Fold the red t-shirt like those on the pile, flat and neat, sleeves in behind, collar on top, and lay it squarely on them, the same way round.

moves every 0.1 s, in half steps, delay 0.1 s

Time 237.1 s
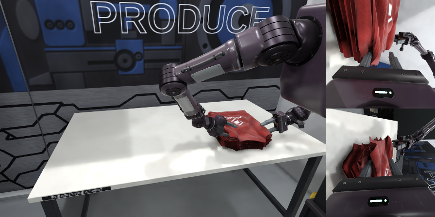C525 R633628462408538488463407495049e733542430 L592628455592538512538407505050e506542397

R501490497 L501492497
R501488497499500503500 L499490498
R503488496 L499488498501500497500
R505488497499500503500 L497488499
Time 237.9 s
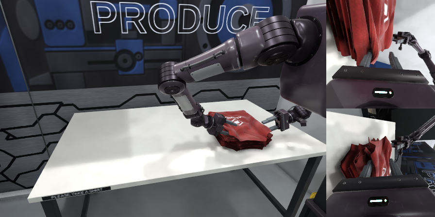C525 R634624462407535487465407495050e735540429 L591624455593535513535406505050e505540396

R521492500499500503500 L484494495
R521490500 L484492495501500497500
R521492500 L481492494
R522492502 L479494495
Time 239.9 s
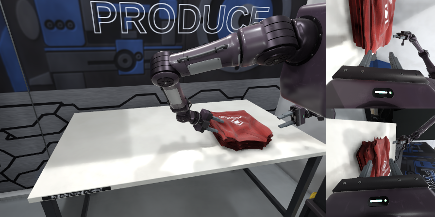C525 R656618464408538487462408494050e743531423 L572618453592538513538408505050e499531389

R508496498501500497500 L494496497499502503500
R508496498 L494496497
R506498499 L496496497501500502500
R504498498
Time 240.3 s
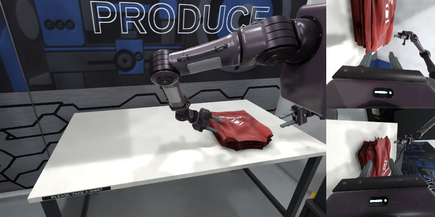C525 R657617464409540487461408494050e744530422 L571618452591540512539408506050e499530389

L499498498
hold
hold
R497496499 L496494497499500503503
R495494498501500502500 L494490497498500505504
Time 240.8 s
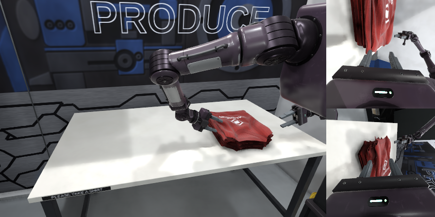C525 R658617464409540487461408494050e744529422 L571617452591540512540408506050e498530389

R492492498499500503500 L494488497499500507500
R492492498498500505500 L495488496499500507503
R490492499 L494488497500500509500
R488494499500500504500 L494486497500500509503
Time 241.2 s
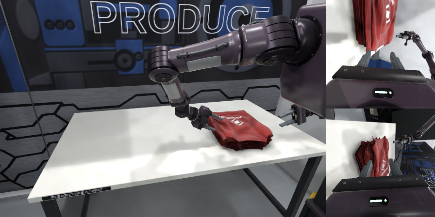C525 R656616464408537487463407495050e744530422 L569615452588545512545411506057e497527387

R488492499500500504500e496500509 L491484496499500510500
R487492498498500505500 L491484496499500510504
R486490499499502507500 L493484495499500510500
R485492497499502507500 L491482496499500510503
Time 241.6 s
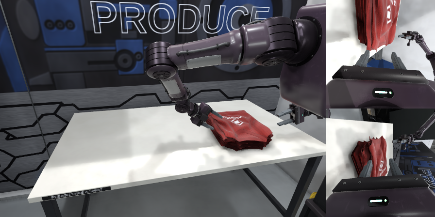C525 R653614464407534487467406495050e743530423 L567612451585552512551415507064e496524384

R485494497499500507500 L493482495499500512500
R484494500499500507500 L493482495499500512504
R483494498499500507500 L493482495498500513500
R483494498499500507500 L494482497498500513504
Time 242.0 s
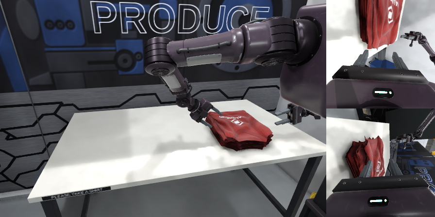C525 R649613464405528487472404496050e743532424 L565608451580559511559419508071e495520381

R481496499 L495482496498500513500
R478496498500500504500 L494482497498500513504
R476498497498500505500 L495482496498500513500
R474500498498500505500 L498482496499500514505
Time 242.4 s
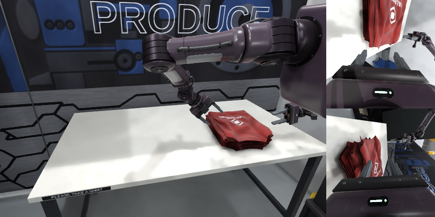C525 R645612464404524487476403497050e741534424 L564605450574567510566426510079e494518379

R472498499 L498482496499500514500
R471498497502500504500 L498482496499502514504
R471500497500500504500 L499484494497502515500
R471500497 L499484494497500515504
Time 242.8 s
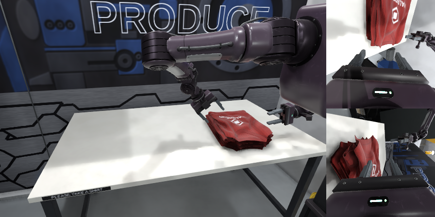C525 R638613464403521486479402497050e739538426 L563601450566575509574434510088e494516378

R476500497499502503500 L500484496499500514500
R479500495500502504500 L498484496499500514504
R485502497 L500484496497500515500
R490504499501500502500 L502486495497500515503e501490518
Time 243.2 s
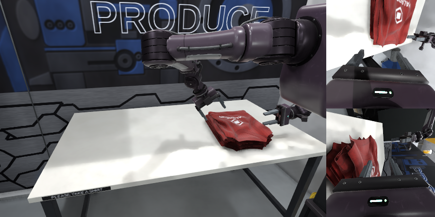C525 R633613464403519487482402498050e737541427 L563598449557582508581443511096e494515379

R495514498 L500486496499500514500
R496522497 L500486496499500514503
R498526496 L501488493498500513500
R498526496 L502486495499500512503
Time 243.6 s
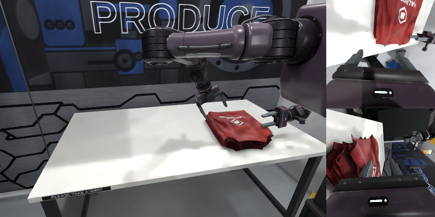C525 R631617464403518487482402497050e734543428 L562595449547588507587452512102e494513381

R501524497500500500500 L500488496499500512500
R501520497 L500488496499500512503
R502520499 L502490495499500510500
R502518499 L503492496499500510500
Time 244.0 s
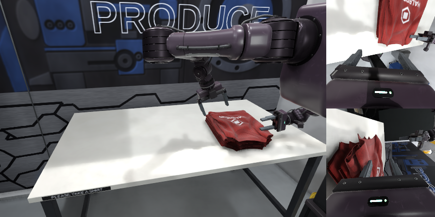C525 R631622464402518487482402498050e732546429 L562592448539592506591460513108e495513383

R499516498 L503492496498500508500
R502514499 L503492496499500507500
L503494496500500504500
hold
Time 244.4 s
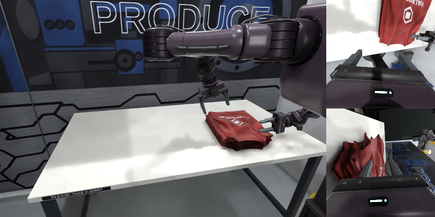C525 R631625464402518487483402497049e730548429 L563591448534594505593466513108e495512386

R501502497
hold
hold
R503492496
R503482496
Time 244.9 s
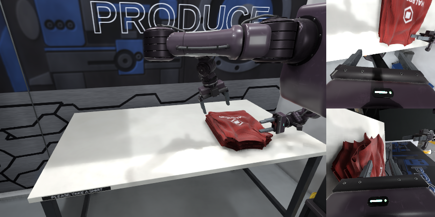C525 R631625464402518487483402497049e729549429 L563591447534594505593466513108e495512386

R502476499
R502472499
R501470497499500498500e512478505
R503470496
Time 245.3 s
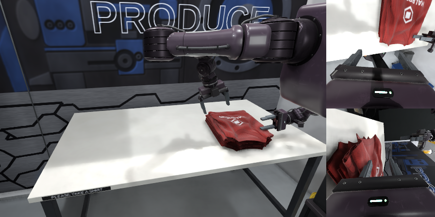C525 R631620464403518487482402498050e732546428 L563591448534594505593466513108e495512386

R504472498
R504478498501498497500
R506482499
R512486498501500497500
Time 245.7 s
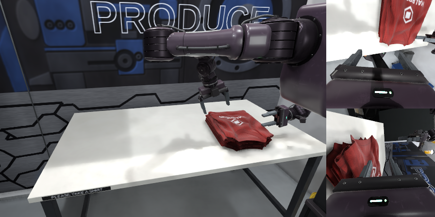C525 R632614464403520486480402497050e735541428 L563591447534594505593466513108e495512386

R521488498502500495500
R527488499502500495500
R532488501502500495500
R536490499501500493500
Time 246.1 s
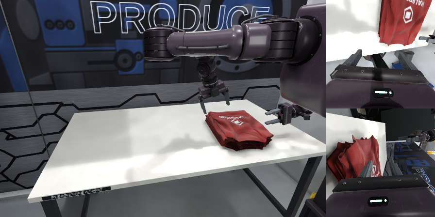C525 R637612464404524487476403497050e738538427 L563591447534594505593466513108e495512386

R533494498
R531496499502500495500
R530498497501500493500
R529498498501500493500
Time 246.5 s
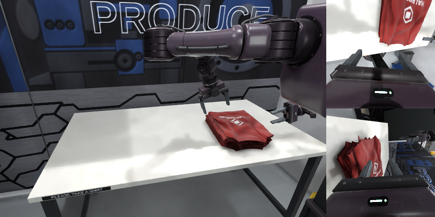C525 R644611464405529487472404496050e742533424 L563591448534594505593466513108e495512386

R526500497501500493500
R524500498501500493500
R524500498501498493500
R524498498502498495500
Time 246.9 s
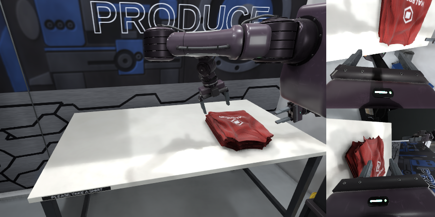C525 R650611464407534487466406496050e744530423 L563591447534594505593466513108e495512386

R521498498502500495500
R519500497501500493500
R517500498
R517500498500500496500
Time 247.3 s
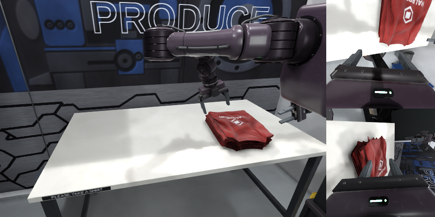C525 R655611464408538487462408495050e745527421 L563591447534594505593466513108e495512386

R515500499502500495500
R512500498
R507500496501500497500
hold
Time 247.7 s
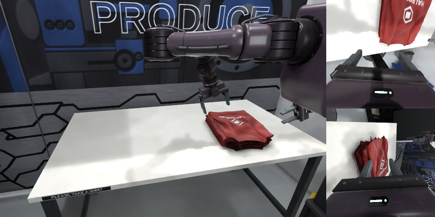C525 R658611464410541488460409495050e746526420 L563591448534594505593466513108e495512386

R499498498
hold
R501498497500500500503
R504494498501500497500
R508488498501500493508
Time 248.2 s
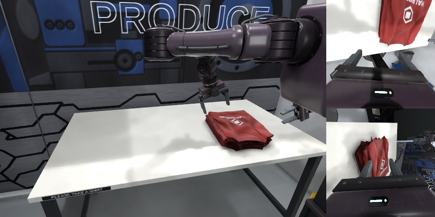C525 R658611464410542487459409495050e746526420 L563591448534594505593466513108e495512386

R511486499501500490500
R512484501502500487508
R512482501503500485500
R513480500503500485505
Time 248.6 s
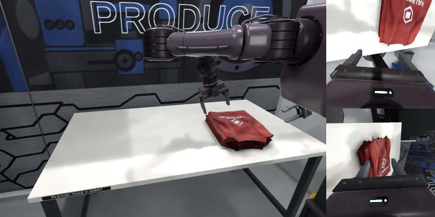C525 R660608464414549488451413494063e748523418 L563591447534594505593466513108e495512386

R512480498503500485500
R512480498502500483506
R512480496501500481500
R512480496501500481507
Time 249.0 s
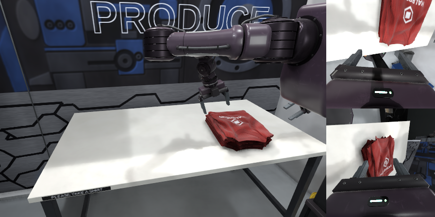C525 R663604464421560489440420492074e750519415 L563591447534594505593466513108e495512386

R510478497504498482500
R507480496503498480506
R504480495502500478500
R504480495504500478506
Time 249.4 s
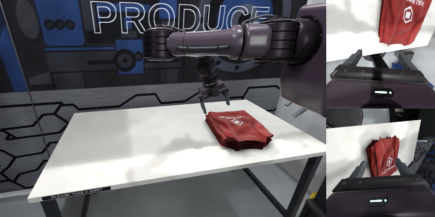C525 R665600464431572490429430490087e751516413 L563591447534594505593466513108e495512386

R503482494504500478500
R503482494504500478505
R503482494502500478500
R504484495503500480505
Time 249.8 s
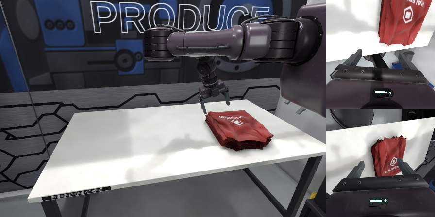C525 R666596463444583493418444489098e751514413 L563591447534594505593466513108e495512386

R502484495503500480500
R501486493501500481504
R499486494502498483500e491494525
R499488494501498486503
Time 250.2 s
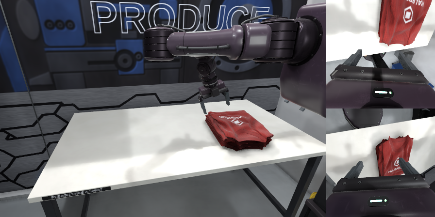C525 R667593462457590494411456488107e750514416 L563591448534594505593466513108e495512386

R500490496501500486500
R500492496502500487500
hold
R501498497
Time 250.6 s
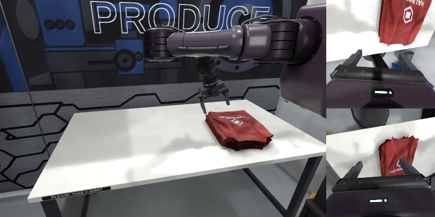C525 R666591462466594495407465487110e748513420 L563591448534594505593466513108e495513386

hold
R501498497
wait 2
R500500496
hold
R500500496
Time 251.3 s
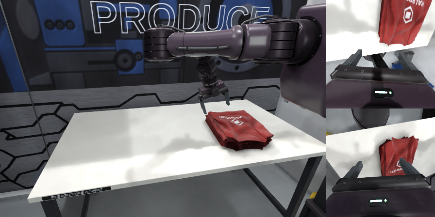C525 R666591462466594495407465487110e748513420 L563591448534594505593466513108e495513386

hold
hold
hold
hold
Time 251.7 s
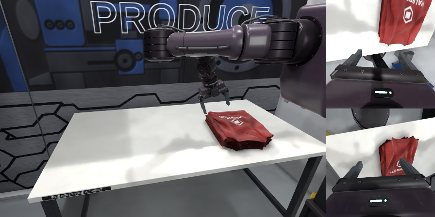C525 R666591461466594495407465487110e748513420 L563591447534594505593466513108e495513386

hold
hold
hold
hold
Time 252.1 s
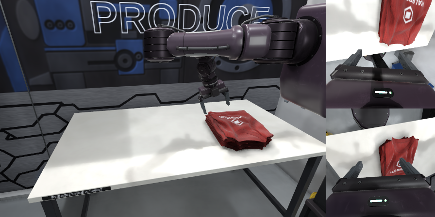C525 R666591461466594495407465487110e748513420 L563591448534594505593466513108e495513386

done
